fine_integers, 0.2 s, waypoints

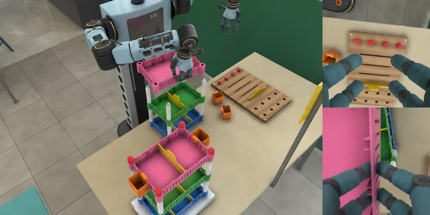R 449 -38 390, -20 0 -98, 98 -7 -20, 0, tips 19 -6 130, 19 6 130, -19 6 130, -19 -6 130. L 228 450 324, 0 0 -100, -20 98 0, 32, tips 18 24 131, 19 -24 131, -19 -24 131, -19 24 131. Base. Camera 1152 -543 1144, -59 34 -74, 54 84 -5
44867,-3850,39044,-21908,-20438,2273,0,1857,-606,12987,1857,594,13015,-1857,609,13012,-1857,-592,13035,22770,45008,32395,3164,-31216,-52,3191,1810,2436,13103,1857,-2375,13073,-1857,-2373,13100,-1857,2374,13102,0,0,0

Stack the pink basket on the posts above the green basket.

44295,672,37367,-20037,-22317,2463,0,1857,2524,10638,1857,-3612,8884,-1857,-3596,9010,-1857,3625,8907,22763,44964,32418,3163,-31224,-43,3229,1809,2441,13100,1857,-2464,13142,-1857,-2316,13038,-1857,2323,13040,16,-36,5
